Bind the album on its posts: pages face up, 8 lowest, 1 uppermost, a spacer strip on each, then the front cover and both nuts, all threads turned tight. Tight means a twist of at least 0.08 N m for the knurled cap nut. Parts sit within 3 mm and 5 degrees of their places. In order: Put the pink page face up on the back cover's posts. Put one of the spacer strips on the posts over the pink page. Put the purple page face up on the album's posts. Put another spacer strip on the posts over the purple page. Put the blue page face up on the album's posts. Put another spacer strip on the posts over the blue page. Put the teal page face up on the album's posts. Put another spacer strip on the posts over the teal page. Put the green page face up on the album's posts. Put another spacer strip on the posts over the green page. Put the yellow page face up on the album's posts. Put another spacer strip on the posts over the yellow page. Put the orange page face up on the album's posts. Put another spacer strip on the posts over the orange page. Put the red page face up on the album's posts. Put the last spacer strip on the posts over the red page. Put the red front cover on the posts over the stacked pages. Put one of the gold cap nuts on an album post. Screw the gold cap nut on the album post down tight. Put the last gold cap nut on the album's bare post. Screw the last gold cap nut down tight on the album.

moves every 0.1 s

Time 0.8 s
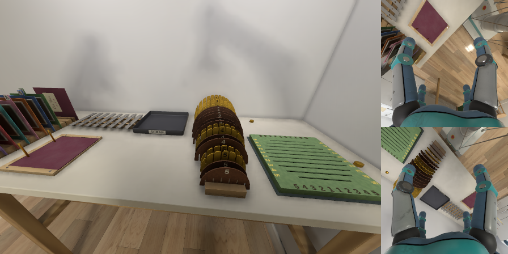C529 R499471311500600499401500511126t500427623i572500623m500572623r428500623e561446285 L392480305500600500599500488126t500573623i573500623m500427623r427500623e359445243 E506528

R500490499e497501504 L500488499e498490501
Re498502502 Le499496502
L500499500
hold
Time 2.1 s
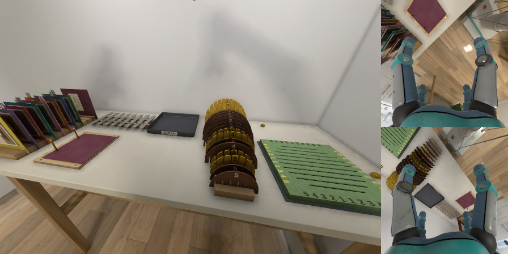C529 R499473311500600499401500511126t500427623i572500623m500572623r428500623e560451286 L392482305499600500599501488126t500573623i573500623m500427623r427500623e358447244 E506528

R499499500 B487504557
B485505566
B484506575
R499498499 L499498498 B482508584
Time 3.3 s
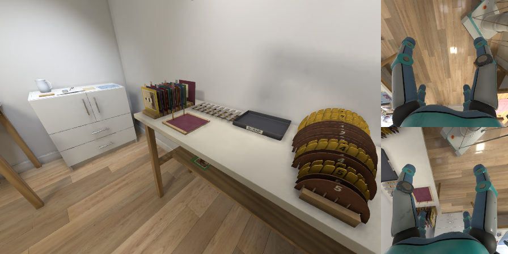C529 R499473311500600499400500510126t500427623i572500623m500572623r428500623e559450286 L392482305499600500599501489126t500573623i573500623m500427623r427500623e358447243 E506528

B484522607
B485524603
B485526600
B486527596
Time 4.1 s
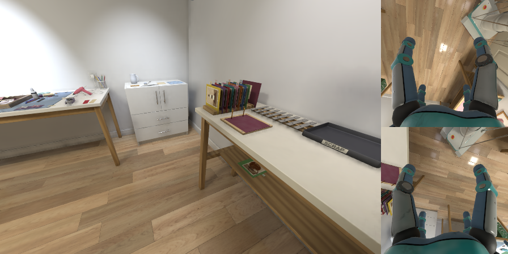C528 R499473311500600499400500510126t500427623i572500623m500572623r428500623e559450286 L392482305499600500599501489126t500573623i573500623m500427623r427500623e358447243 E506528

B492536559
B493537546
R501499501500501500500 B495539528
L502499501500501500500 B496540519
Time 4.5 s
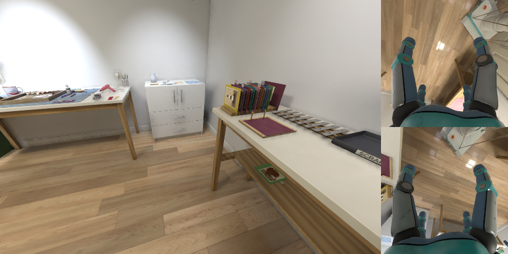C529 R499473311500600499401500510126t500427623i572500623m500572623r428500623e559450286 L392483305499600500599501489126t500573623i573500623m500427623r427500623e358447243 E506528

L500498500 B500541506
R500499500 B505542499
L500499501 B512542491
B519542490
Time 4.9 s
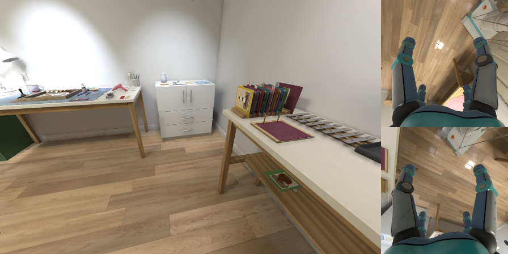C528 R499473311500600499401500511126t500427623i572500623m500572623r428500623e560450286 L392482305499600500599501488126t500573623i573500623m500427623r427500623e358447244 E506528

B527542494
B534542498
B540542501
B546542504
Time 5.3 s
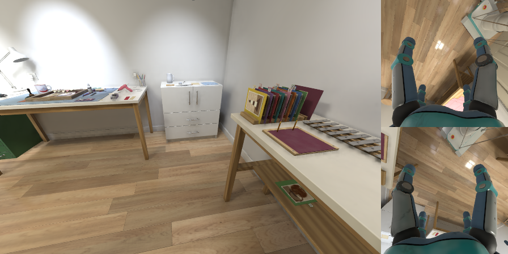C528 R499473311500600499401500511126t500427623i572500623m500572623r428500623e559450286 L392482305499600500599501488126t500573623i573500623m500427623r427500623e358447244 E506528

B552542507
B557542509
B560542511
B564542513
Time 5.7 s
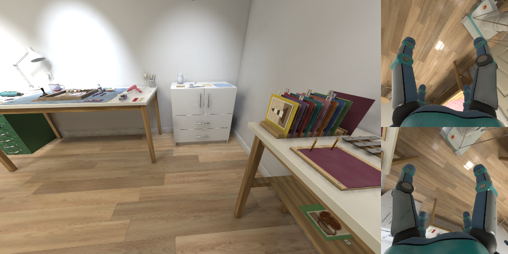C529 R499473311500600499401500511126t500427623i572500623m500572623r428500623e559450286 L392482305499600500599501488126t500573623i573500623m500427623r427500623e358447244 E506528

B567542514
B568542515
B569542515
B569542514
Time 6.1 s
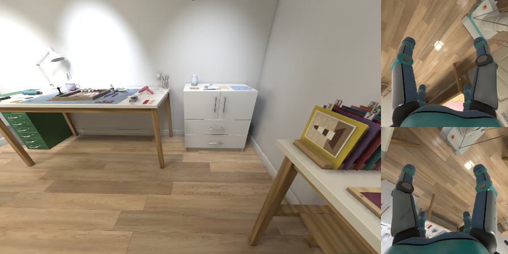C529 R499473311500600499401500511126t500427623i572500623m500572623r428500623e559450286 L392482305499600500599501488126t500573623i573500623m500427623r427500623e358447244 E506528

B568543514
B566543513
B564543512
B561543510
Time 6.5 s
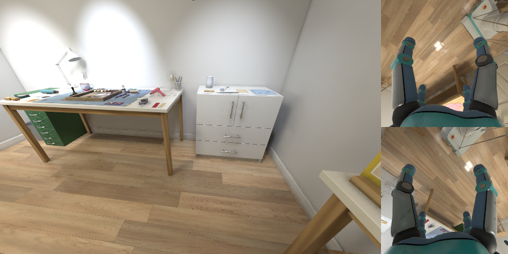C529 R499473311500600499401500511126t500427623i572500623m500572623r428500623e559450285 L392482306499600500599501488126t500573623i573500623m500427623r427500623e358447243 E506528

B557544508
B552544505
B548544502
B543545499
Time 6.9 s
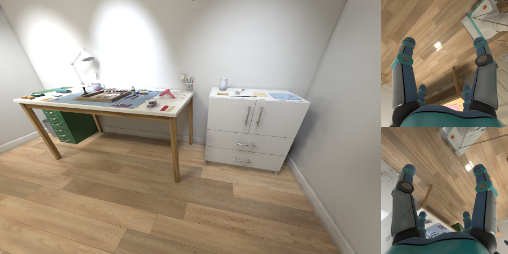C529 R499473311500600499401500511126t500427623i572500623m500572623r428500623e559450285 L392482305499600500599501488126t500573623i573500623m500427623r427500623e358447243 E506528

B537545496
B531545492
B525546489
B519546486
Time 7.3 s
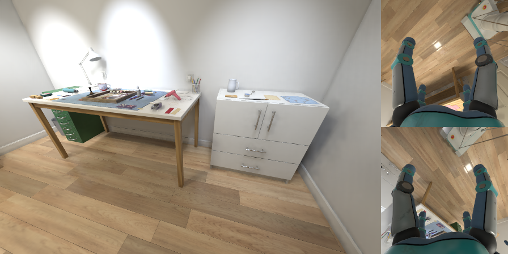C529 R499473311500600499401500511126t500427623i572500623m500572623r428500623e559450286 L392482305499600500599501488126t500573623i573500623m500427623r427500623e358447243 E506528

hold
B508547476
R503498499 B507545487
L499499500 B509544487
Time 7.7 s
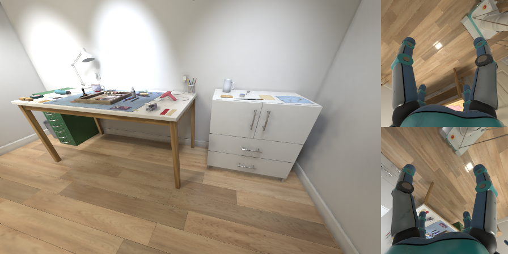C529 R499473311499600499401500511126t500427623i572500623m500572623r428500623e559450286 L392482305499600500599501488126t500573623i573500623m500427623r427500623e358447244 E506528

B512544471
L501499500 B515544456
B516544439
R501499500 L501499501 B517542428
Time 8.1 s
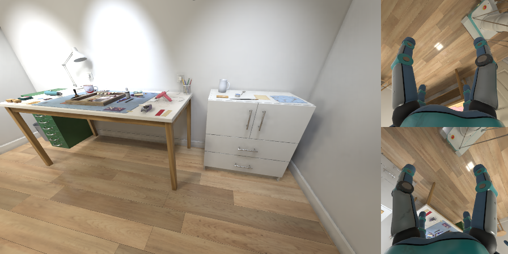C529 R499473311500600499401500511126t500427623i572500623m500572623r428500623e561450285 L392482306499600500599501488126t500573623i573500623m500427623r427500623e359447247 E506528

B519541421
L501499501 B521539414
B522537407
R501499501 B522535402
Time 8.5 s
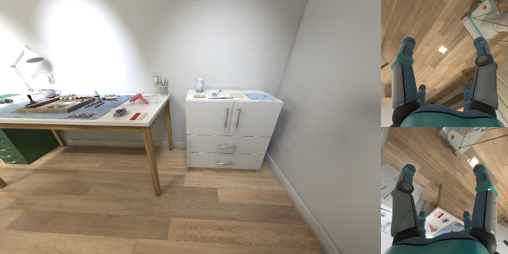C529 R499473311500600499401500511126t500427623i572500623m500572623r428500623e560451286 L392482306499600500599501488126t500573623i573500623m500427623r427500623e358447244 E506528

R501499500 L501499500 B522533399
B523530397
R501499500 B523527393
L501499501 B522524389
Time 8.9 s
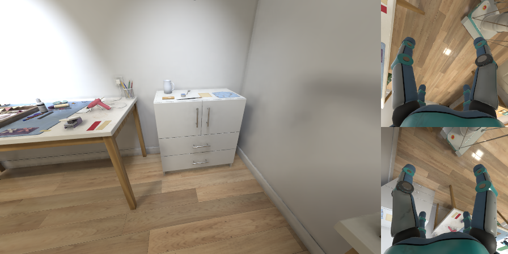C528 R500473311500600499401500511126t500427623i572500623m500572623r428500623e562451285 L393482306499600500599501488126t500573623i573500623m500427623r427500623e359447250 E506528

R501499500 B521521388
B521518390
B520514390
L501498500 B520511389
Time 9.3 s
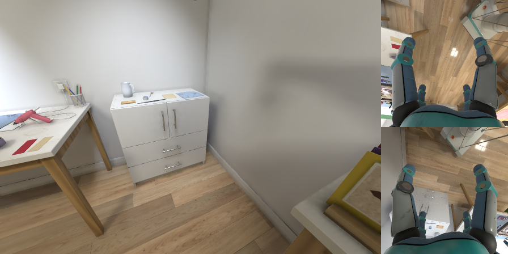C529 R500473311500600499401500511126t500427623i572500623m500572623r428500623e560451286 L393482306499600500599501488126t500573623i573500623m500427623r427500623e358447244 E506528

R501499499500501500500 B521507390
B521504394
R501499501500500500500 B520501400
B520498409
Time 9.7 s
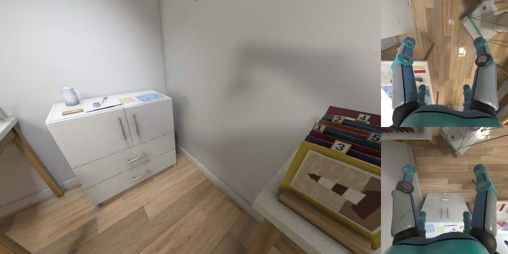C529 R500473311500600499401500511126t500427623i572500623m500572623r428500623e560451286 L393482306499600500599501488126t500573623i573500623m500427623r427500623e358447245 E506528

B520495422
R499499499 L500499499 B520492433
B519490444
L500499499 B517488458
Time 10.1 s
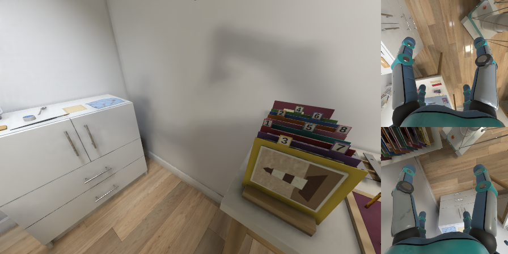C529 R500473311500600499401500511126t500427623i572500623m500572623r428500623e562451285 L393482306499600500599501488126t500573623i573500623m500427623r427500623e359447249 E506528

B514486472
L499499498 B512484483
B510482491
R499499500 L500499499 B506481498
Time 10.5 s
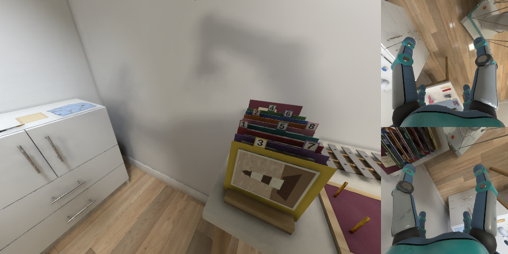C529 R500473311500600499401500511126t500427623i572500623m500572623r428500623e560451286 L393482306499600500599501488126t500573623i573500623m500427623r427500623e358447244 E506528

B503480504
L498498495 B500480504
hold
R501499499500499500500
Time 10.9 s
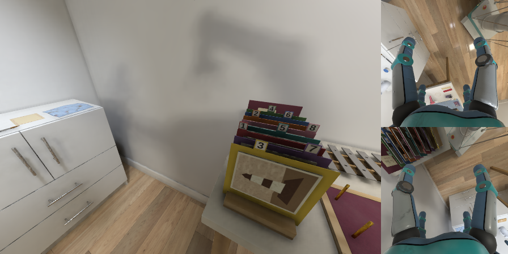C529 R499473311500600499401500511126t500427623i572500623m500572623r428500623e560450286 L392482305499600500599501488126t500573623i573500623m500427623r427500623e358447243 E506528

hold
R500498499
hold
hold
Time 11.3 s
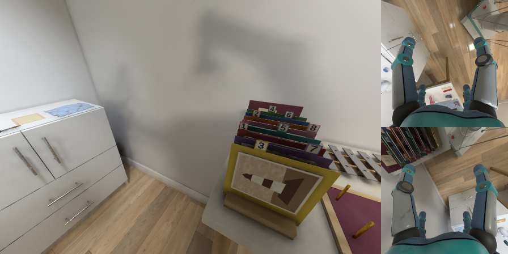C529 R500473311500600499401500510126t500427623i572500623m500572623r428500623e560450286 L393482305499600500599501488126t500573623i573500623m500427623r427500623e358447244 E506528

hold
B500500500 E492503
E470510
E438521
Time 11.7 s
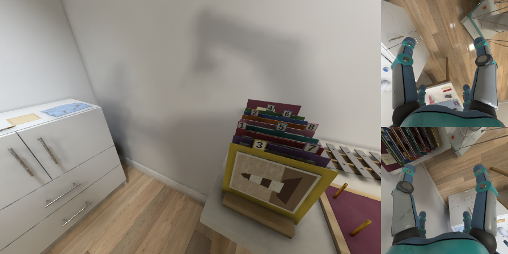C529 R496473311500600499400500506126t500427623i572500623m500572623r428500623e558450288 L390482301499600500600501492126t500573623i573500623m500427623r427500623e357446238 E504529

R501498498 L501498499 E405533
R502498497 L501498499 E380542
L501499501 E369545
R501499501500501500500 E374543
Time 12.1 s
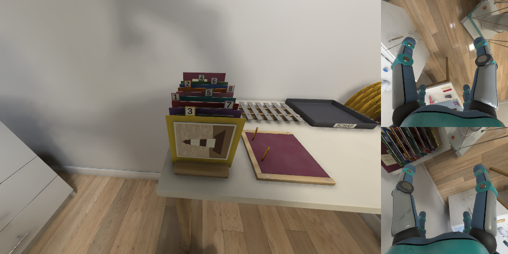C539 R459469302500600499408500461126t500427623i572500623m500572623r428500623e524447309 L368478246499600500593501537126t500573623i573500623m500427623r427500623e367443175 E478538

E395536
R501498497 L501498497 E427525
L501498497
R499499499500499500500 L500499498
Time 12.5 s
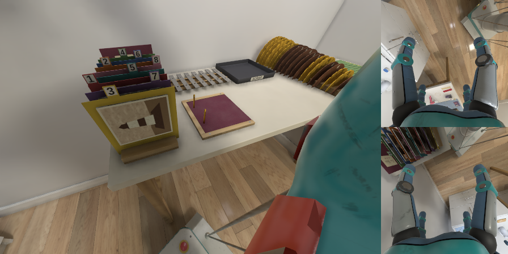C546 R435466283500600499428500431126t500427623i572500623m500572623r428500623e492444313 L370476197500600499573501569126t500573623i573500623m500427623r427500623e395440131 E456546

R499499499
L501499499
hold
hold
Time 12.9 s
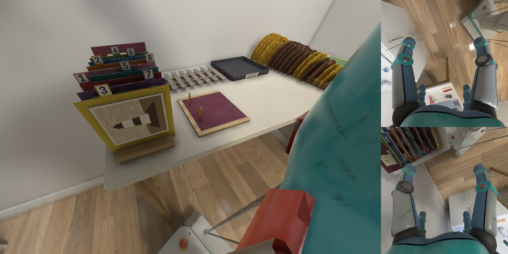C546 R433466282500600499430500429126t500427623i572500623m500572623r428500623e491443313 L371476195500600499571501570126t500573623i573500623m500427623r427500623e397440129 E455546

hold
R505505508500505500500t500508500i492500500m500492500r508500500e507499510
R512511517500510500500t500512500i488500500m500488500r512500500e516500522 L501498499
R518519526500514500500t500511500i489500500m500489500r511500500e525500531
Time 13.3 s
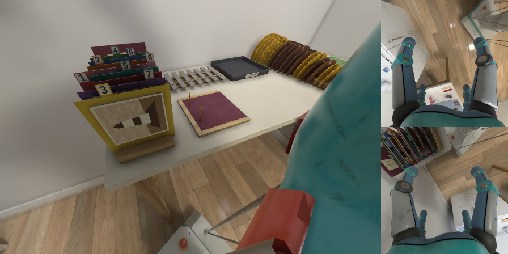C546 R436469285500600499425500434117t500435624i565500624m500565624r435500624e494443317 L371475195500600499571501570126t500573623i573500623m500427623r427500623e397440129 E455546

R522526532500517501500t500509499i490500499m500490499r510500499e532496535
R525530536500520500500t500506500i490500500m500490500r510500500e538495535
R526532537500521500500t500505500i489500500m500489500r511500500e536504532
R526532537500522500500t500505500i488500500m500488500r512500500
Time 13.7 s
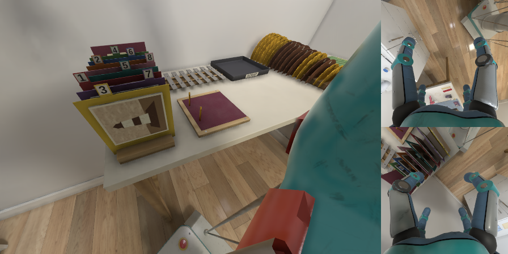C546 R446482300500600500409500458096t500444623i553500623m500553623r447500623e509443332 L371475194500600499571501570126t500573623i573500623m500427623r427500623e397440129 E455546

R525532537500523500500t500506500i489500500m500489500r511500500
R523531533501524500500t500508500i489500500m500489500r511500500
R520530528501524500500t500508500i488500500m500488500r512500500
R516528522500524500500t500509500i488500500m500488500r512500500
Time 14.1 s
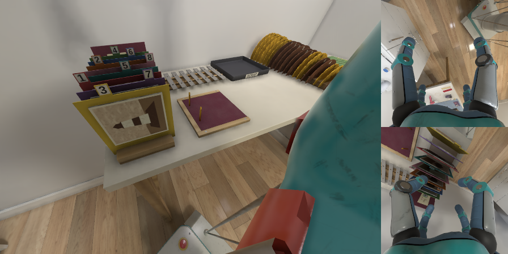C546 R455496315500600501400500494074t500453623i540500624m500540623r460500624e522451342 L371475195500600499571501570126t500573623i573500623m500427623r427500623e397440129 E455546

R513528517500524501500t500508500i488500500m500488500r512500500
R512529515501523501500t500512500i494500500m500494500r506500500
R511529513501521500500t500512500i494500500m500494500r506500500
R508525509501516500500t500512500
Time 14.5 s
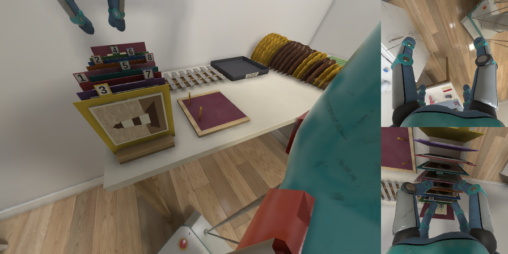C546 R461509322500600501404499528051t500465623i530500624m500530624r470500624e529457346 L371475195500600499571501570126t500573623i573500623m500427623r427500623e397440129 E455546

R504520505500510500500t500507498i486500496m500486496r514500496
R502511502t500503500i498500500m500498500r502500500
R501503500500501500500t500502500i501500500m500501500r499500500
hold
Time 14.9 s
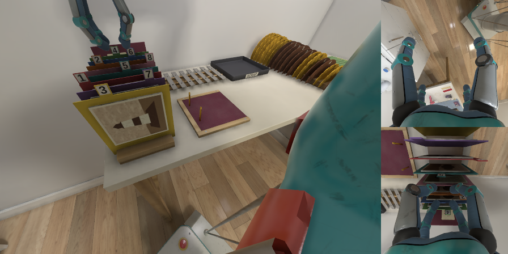C546 R462515324500600502407499537038t500472623i524500623m500524623r476500623e531460346 L371475195500600499571501570126t500573623i573500623m500427623r427500623e397440129 E455546

hold
hold
hold
R501497499
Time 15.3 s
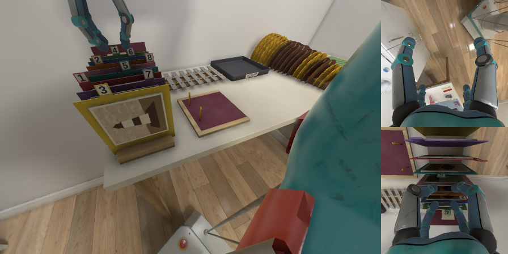C546 R462515324500600502407499537040t500473623i526500623m500526623r474500623e530460346 L371475195500600499571501570126t500573623i573500623m500427623r427500623e397440129 E455546

hold
hold
hold
R501505500t500505500i495500500m500495500r505500500
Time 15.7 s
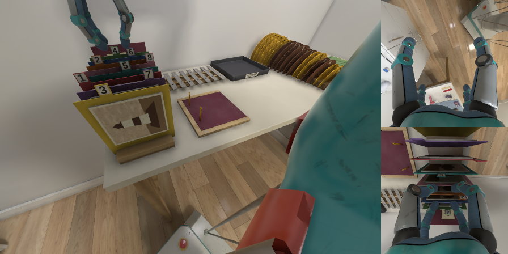C546 R462515324500600502407499537040t500473623i526500623m500526623r474500623e531460346 L371475195500600499571501570126t500573623i573500623m500427623r427500623e397440129 E455546

R502513501
R502518501500500501500t500505500
R502519500t500505500i495500500m500495500r505500500
R501517500t500505500i495500500m500495500r505500500
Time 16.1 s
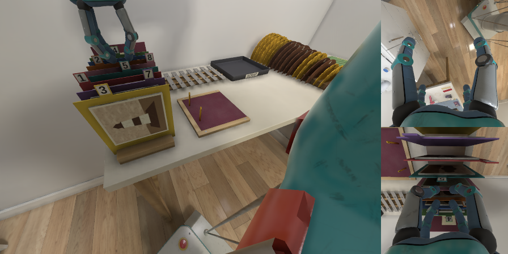C546 R462522324499600502407498537029t500479623i521500623m500521623r479500623e531464347 L371475195500600499571501570126t500573623i573500623m500427623r427500623e397440129 E455546

R501515500t500505500i495500500m500495500r505500500
R500510499t500505500i495500500m500495500r505500500
R500506499t500505500i495500500m500495500r505500500
Rt500505500i495500500m500495500r505500500
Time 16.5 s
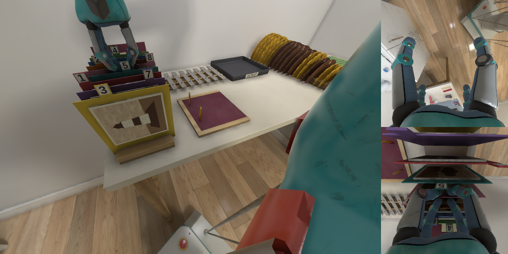C546 R462528324499600502407498537017t500486623i516500623m500516623r484500623e531467346 L371475195500600499571501570126t500573623i573500623m500427623r427500623e397440129 E455546

Rt500505500i495500500m500495500r505500500
Rt500505500i495500500m500495500r505500500
Rt500505500i494500500m500494500r506500500
Rt500505500i494500500m500494500r506500500
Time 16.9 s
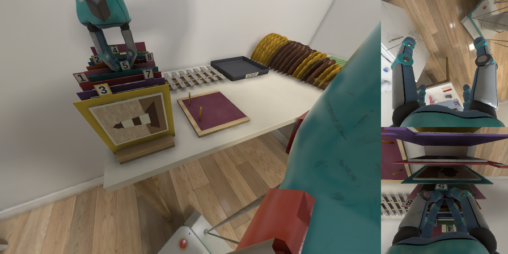C546 R462528324499600502407498537006t500491623i510500624m500511624r489500624e531467346 L371475195500600499571501570126t500573623i573500623m500427623r427500623e397440129 E455546

Rt500500499i494500500m500499500r502500500
Rt500507495i489500493m500489493r511500493
Rt500519487i473500479m500472479r527500479
Rt500528478i462500461m500462463r538500463
